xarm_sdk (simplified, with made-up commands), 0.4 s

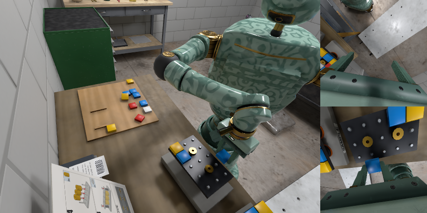R 493 -42 145, -1 0 -100, -54 -84 0, 37. L 506 355 257, 0 0 -100, 0 100 0, 110. Base. Camera 882 -148 625, -70 -25 -67, -40 91 7
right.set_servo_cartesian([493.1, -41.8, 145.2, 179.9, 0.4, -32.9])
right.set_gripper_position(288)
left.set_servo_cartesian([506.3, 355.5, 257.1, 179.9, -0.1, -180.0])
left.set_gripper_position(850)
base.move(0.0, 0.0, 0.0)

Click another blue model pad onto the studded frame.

right.set_servo_cartesian([507.7, -51.6, 139.7, 179.9, 0.4, -32.9])
right.set_gripper_position(211)
left.set_servo_cartesian([506.3, 355.4, 257.2, 179.9, 0.0, -180.0])
